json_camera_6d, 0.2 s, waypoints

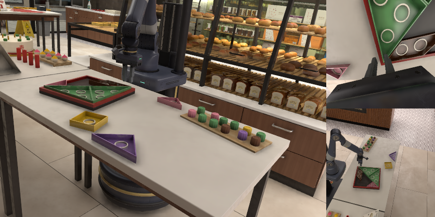R -164 -137 1312, -10 93 36, -91 -23 34, 22. Base. Camera 1269, 11 -93 -36
{"arm": {"position": [-0.164, -0.137, 1.312], "rotation": [-0.400, 0.295, -0.868, -0.911, -0.233, 0.341], "gripper": 0.022}, "base": [0.000, 0.000, 0.000]}

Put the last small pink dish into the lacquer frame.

{"arm": {"position": [-0.145, -0.133, 1.308], "rotation": [-0.112, 0.355, -0.928, -0.988, -0.136, 0.068], "gripper": 0.022}, "base": [0.000, 0.000, 0.000]}
